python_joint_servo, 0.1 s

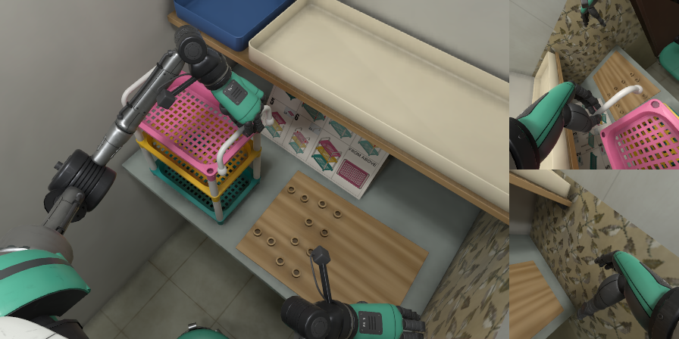R joints 13 13 -37 125 -42 -111 70, 421 -167 323, 30 -19 -94, 56 -76 33, 96, tips 15 -12 123, 21 106 124, 4 106 125, -13 107 122, -28 104 102. L joints 49 40 -16 87 76 -102 -65, 514 285 423, 22 11 -97, -10 99 9, 6, tips 14 -37 124, 23 -58 126, 6 -56 125, -10 -42 56, -22 -42 51. Torso joints 414. Camera 170 -72 1094, 36 34 -87, 68 -73 0
right.servo_j([0.219, 0.223, -0.643, 2.174, -0.731, -1.944, 1.219])
right.gripper.move(0.096)
right.move_thumb(0.015, -0.012, 0.123)
right.move_index(0.021, 0.106, 0.124)
right.move_middle(0.004, 0.106, 0.125)
right.move_ring(-0.013, 0.107, 0.122)
right.move_little(-0.028, 0.104, 0.102)
left.servo_j([0.851, 0.701, -0.271, 1.526, 1.325, -1.776, -1.141])
left.gripper.move(0.006)
left.move_thumb(0.014, -0.037, 0.124)
left.move_index(0.023, -0.058, 0.126)
left.move_middle(0.006, -0.056, 0.125)
left.move_ring(-0.010, -0.042, 0.056)
left.move_little(-0.022, -0.042, 0.051)
torso.move(0.414)

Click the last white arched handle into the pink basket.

right.servo_j([0.220, 0.228, -0.633, 2.168, -0.722, -1.935, 1.222])
left.servo_j([0.884, 0.782, -0.351, 1.577, 1.295, -1.777, -1.150])
left.gripper.move(0.000)
left.move_thumb(0.017, -0.054, 0.118)
left.move_index(0.022, -0.047, 0.122)
left.move_middle(0.006, -0.050, 0.122)
left.move_ring(-0.011, -0.042, 0.056)
